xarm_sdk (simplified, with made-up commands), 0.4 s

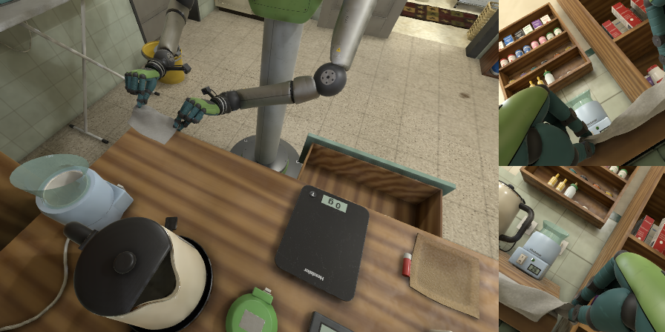R 495 -327 890, 84 11 -53, 53 3 85, 0, tips 15 39 126, 17 53 126, 6 45 63, -10 43 56, -22 42 51. L 518 -183 869, 87 -35 -35, -32 14 -94, 0, tips 15 -39 125, 18 -53 126, 6 -43 69, -10 -41 61, -21 -40 55. Camera 911 172 1388, -53 -16 -83, -33 94 2
right.set_servo_cartesian([494.8, -326.9, 889.8, 121.7, -2.0, 96.4])
right.set_gripper_position(0)
right.move_thumb(14.9, 39.1, 126.2)
right.move_index(16.6, 52.7, 125.9)
right.move_middle(6.4, 45.1, 62.7)
right.move_ring(-10.4, 42.6, 55.9)
right.move_little(-22.0, 41.6, 50.7)
left.set_servo_cartesian([517.8, -182.8, 869.0, -110.3, 0.3, -112.1])
left.set_gripper_position(0)
left.move_thumb(14.6, -39.1, 125.0)
left.move_index(18.2, -53.1, 126.1)
left.move_middle(5.9, -43.4, 69.5)
left.move_ring(-9.6, -40.6, 61.4)
left.move_little(-20.8, -40.4, 55.4)

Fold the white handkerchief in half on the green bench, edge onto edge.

right.set_servo_cartesian([496.7, -328.7, 894.3, 123.7, -2.0, 96.3])
right.set_gripper_position(4)
right.move_thumb(16.3, 58.0, 120.0)
right.move_index(19.2, 36.9, 120.4)
right.move_middle(6.4, 44.3, 63.3)
right.move_ring(-10.1, 42.3, 56.2)
right.move_little(-21.6, 41.6, 50.6)
left.set_servo_cartesian([518.5, -182.6, 875.4, -112.6, 0.2, -112.2])
left.move_thumb(16.1, -53.6, 119.5)
left.move_index(19.3, -38.2, 120.1)
left.move_middle(6.6, -43.4, 64.7)
left.move_ring(-9.5, -41.5, 56.9)
left.move_little(-20.8, -40.7, 52.3)
